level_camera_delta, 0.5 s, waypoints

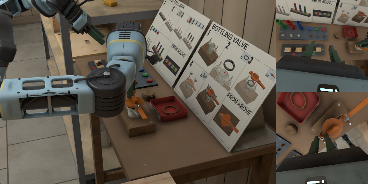R -32 593 1084, 1 100 -1, -20 -1 -98, 21. L -148 490 1325, 68 73 8, 12 0 -99, 48. Base. Camera 691, -1 48 88, 100 2 0

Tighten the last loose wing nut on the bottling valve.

R500470497500499499500 L500500500500500500499 B500500500
